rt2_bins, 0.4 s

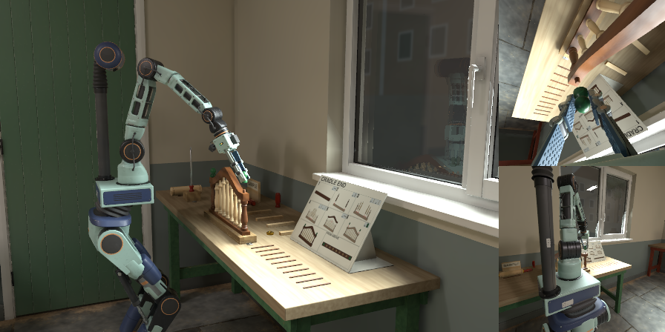R 424 -338 274, 36 -34 -87, 69 72 0, 28. Base. Camera -250 -2065 592, 37 92 -15, 93 -38 0

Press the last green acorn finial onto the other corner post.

0 127 125 111 125 126 128 255 128 128 128
